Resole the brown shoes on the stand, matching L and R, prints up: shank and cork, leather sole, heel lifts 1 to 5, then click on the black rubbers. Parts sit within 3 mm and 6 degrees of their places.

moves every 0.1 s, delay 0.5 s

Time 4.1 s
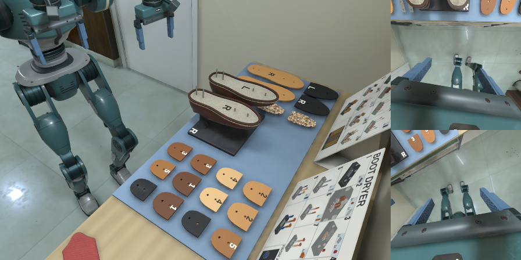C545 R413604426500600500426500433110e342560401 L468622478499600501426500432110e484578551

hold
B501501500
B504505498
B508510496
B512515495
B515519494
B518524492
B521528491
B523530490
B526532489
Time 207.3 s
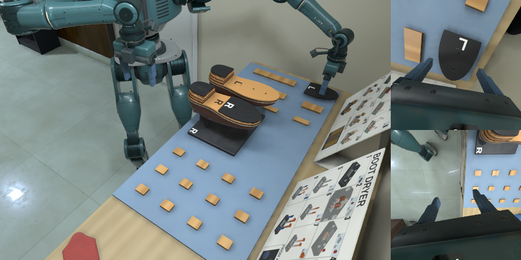C545 R459632434500600500592500461078e384583442 L638686501499600500551500586105e585601545

L500506500
L501513500501500500500
L501515499
L501513500
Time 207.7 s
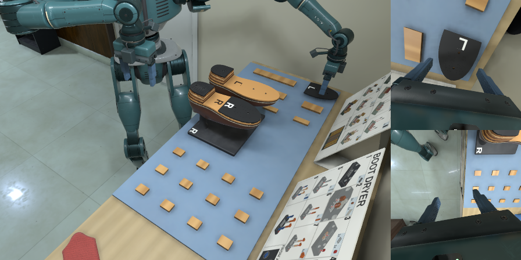C545 R459632434500600500592500461078e384583442 L637686501500600500551500586105e585600545

L500510500
L500507500
hold
L500501500
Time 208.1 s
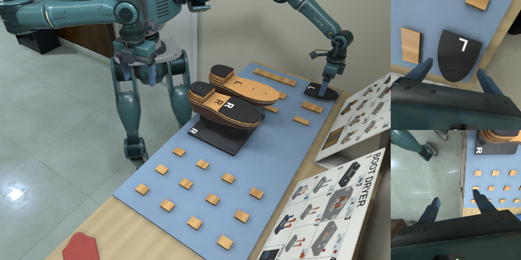C545 R459632434500600500592500461078e383583442 L638690501500600501551499586105e585601542

hold
hold
L500500500500500500479
hold
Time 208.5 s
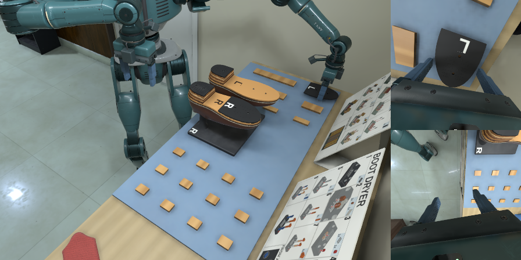C545 R459632434500600500592500461078e383583442 L638694501500600501551499586105e585602540

hold
hold
hold
hold
L500494500
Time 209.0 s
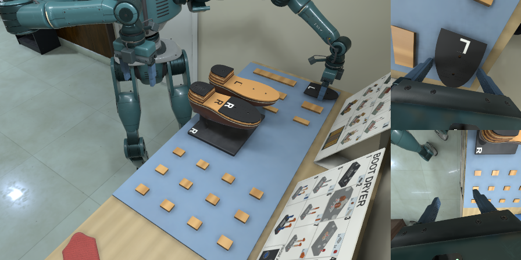C545 R459632434500600500592500461078e383583442 L638694501500600501551499586097e585602540

L500484500
L496473497
L489463494
L481460489
L473461484
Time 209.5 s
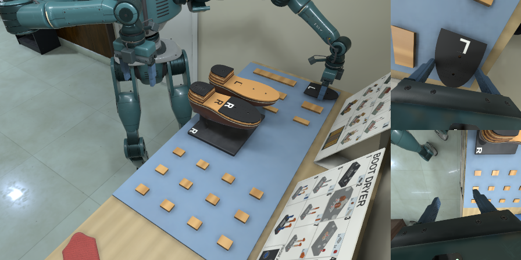C545 R459632434500600500592500461078e383583442 L638694501500600501551499586095e585602540

L467466480500500500500
L463471477
L460476475
L458479474500499500500
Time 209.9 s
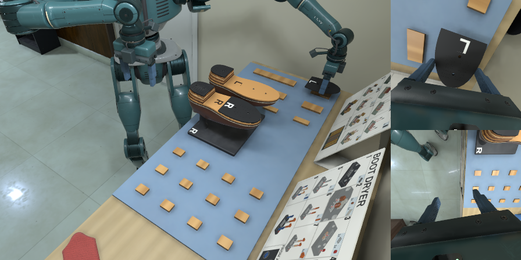C545 R459632434500600500592500461078e384583442 L634681499500600501551499586095e585599550

L457481473
L457483474
L458484474
L457483473
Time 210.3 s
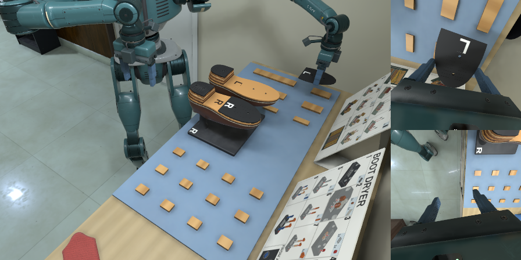C545 R459632434500600500592500461078e384583442 L619667490500600501551499586095e584598555

L457483473
L457484473
Re500500501 L456485473e502492474
L456486473e501489471
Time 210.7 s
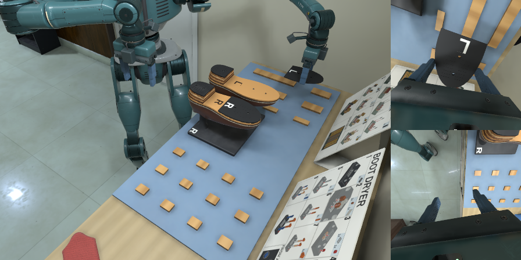C545 R459632434500600500592500461078e384583442 L600659479501600501551499586095e585597551

L458488474499500500500e499489469
L460495476
L467501479
L475508484
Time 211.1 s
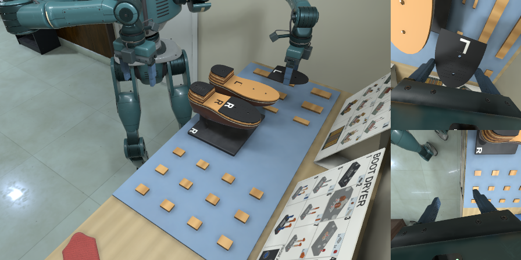C545 R459632434500600500592500461078e384583442 L581652468500600501551499586095e585595541

L483512490
L492513495
L498510498
L500506500
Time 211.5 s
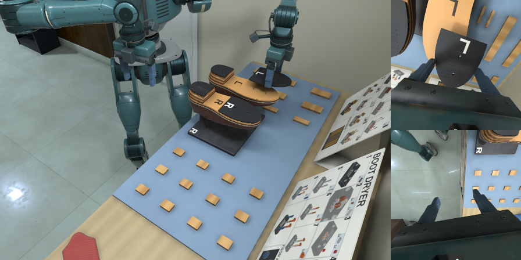C545 R459632434500600500592500461078e384583442 L563648457501600500551499586095e584591528

hold
hold
hold
hold
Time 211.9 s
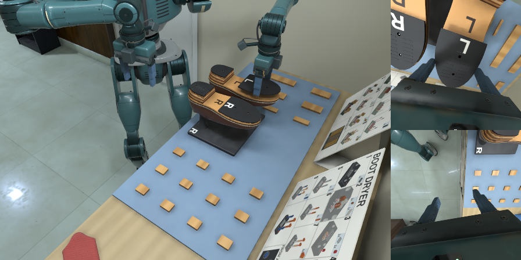C545 R459632434500600500592500461078e384583442 L557653454500600500551500586095e584592524

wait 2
L500503500
L499506500501500501500
L499507500
L500506500
L500509501
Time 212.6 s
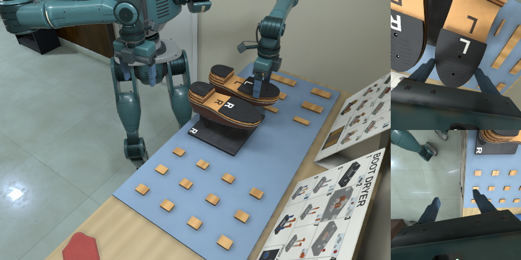C545 R459632434500600500592500461078e383583442 L557654454500600500551500586095e584592524

L500513501
L500518501
L500522501
L500522501
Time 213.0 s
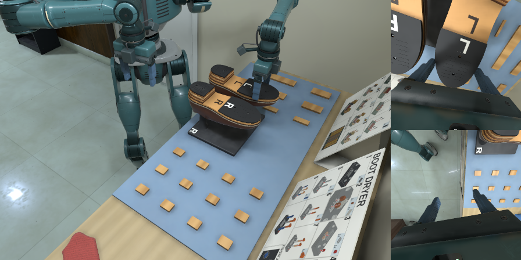C545 R459632434500600500592500461078e383583442 L557656454500600501551499586095e584593523

L500521501
L500515501
L500509501
L499503501
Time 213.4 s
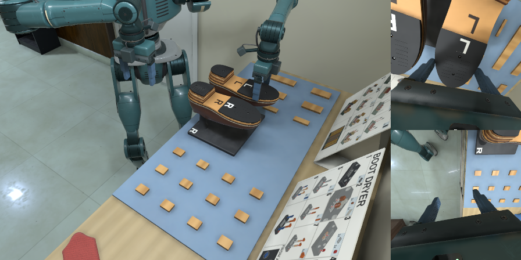C545 R458632435500600500592500461078e384583442 L557657454500600501551500586095e584593523

L499499501
L499498501
hold
hold
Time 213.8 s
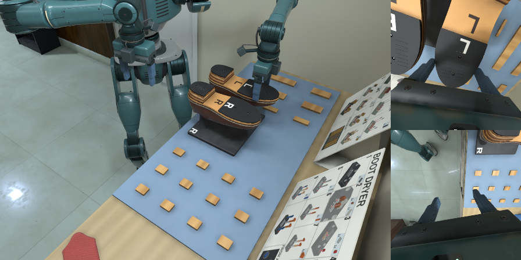C545 R459632435500600500592500461078e383583442 L557657454500600501551500586095e584593523

hold
hold
L500499500500500500500
hold
hold
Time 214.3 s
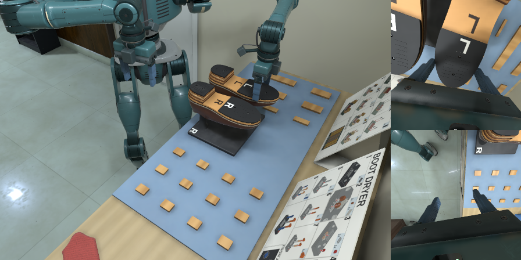C545 R459632434500600500592500461078e383583442 L557657454500600501551500586095e584593524

hold
L500500501500500500513
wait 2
L500500500
L500496500
L500487500
L499478501
